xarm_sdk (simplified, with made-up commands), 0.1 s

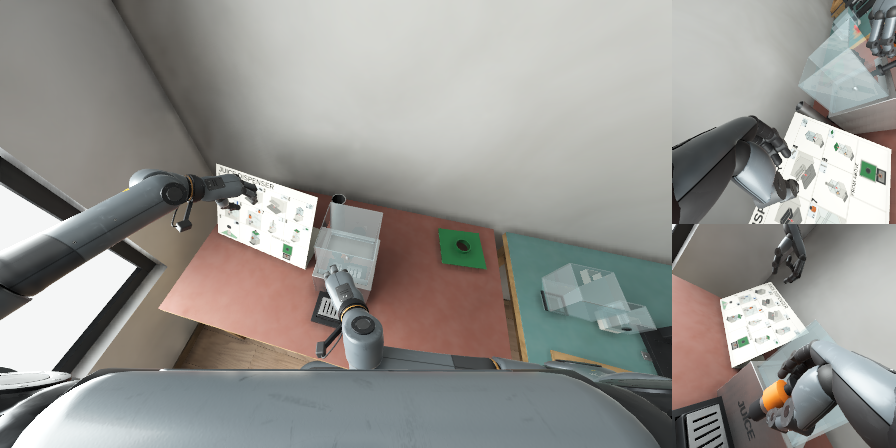R 347 -3 210, 34 -3 -94, 88 37 31, 44, tips 16 16 124, 26 76 125, 6 77 125, -13 41 63. L 560 267 324, 33 -7 -94, -45 87 -22, 30, tips 16 -23 123, 26 -70 125, 6 -70 125, -13 -40 66. Base. Head 0 55. Camera 122 -1 841, 57 0 -82, 0 -100 0
right.set_servo_cartesian([346.8, -3.2, 210.1, 162.0, 8.6, 109.9])
right.set_gripper_position(393)
right.move_thumb(16.5, 15.9, 123.7)
right.move_index(26.2, 76.3, 124.7)
right.move_middle(5.6, 77.2, 124.9)
right.move_ring(-13.3, 41.3, 62.8)
left.set_servo_cartesian([560.2, 267.5, 323.9, -167.1, 14.7, -149.2])
left.set_gripper_position(270)
left.move_thumb(16.2, -23.1, 123.5)
left.move_index(25.6, -70.2, 124.5)
left.move_middle(5.6, -70.0, 125.1)
left.move_ring(-13.1, -40.4, 66.3)
base.move(0.0, 0.0, 0.0)
head.move(0.1, 54.9)

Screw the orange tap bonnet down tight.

right.set_servo_cartesian([347.1, -3.0, 209.9, 162.0, 8.3, 136.2])
right.set_gripper_position(394)
right.move_thumb(16.6, 16.1, 123.7)
right.move_index(25.7, 76.3, 124.6)
right.move_middle(5.6, 77.3, 124.9)
right.move_ring(-13.3, 40.7, 65.9)
left.set_servo_cartesian([560.6, 268.1, 323.4, -167.1, 14.6, -149.2])
left.move_thumb(16.3, -22.9, 123.5)
left.move_index(25.6, -70.3, 124.5)
left.move_ring(-13.4, -40.9, 65.7)
base.move(-0.1, 0.0, 0.0)
